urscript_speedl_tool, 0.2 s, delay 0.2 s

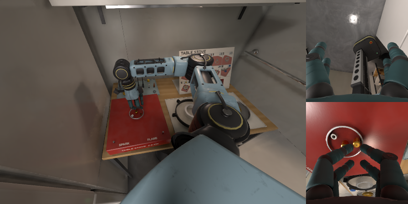R -80 436 375, 19 98 -1, 7 0 100, 12, tips 19 -14 131, 19 14 131, -19 14 131, -19 -14 131. L -376 262 -363, -1 100 -8, -28 8 96, 112, tips 19 66 131, 19 -66 131, -19 -66 131, -19 66 131. Base. Head -50 47. Camera 1395, 0 74 68, 100 0 0

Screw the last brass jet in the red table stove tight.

speedl(in_tool([0.005, 0.035, -0.004, -0.40, -0.01, -2.08]), a=5) # right
rq_move(230) # right
set_thumb([0.000, 0.008, 0.003]) # right
set_index([0.000, -0.006, 0.000]) # right
set_middle([0.000, -0.010, 0.000]) # right
set_ring([0.000, 0.010, 0.000]) # right
speedl(in_tool([0.000, 0.000, 0.000, 0.00, 0.00, 0.00]), a=5) # left
rq_move(0) # left
set_thumb([0.000, 0.000, 0.000]) # left
set_index([0.000, 0.000, 0.000]) # left
set_middle([0.000, 0.000, 0.000]) # left
set_ring([0.000, 0.000, 0.000]) # left
set_base([0.000, 0.000, 0.00])
set_head([0.00, 0.00])
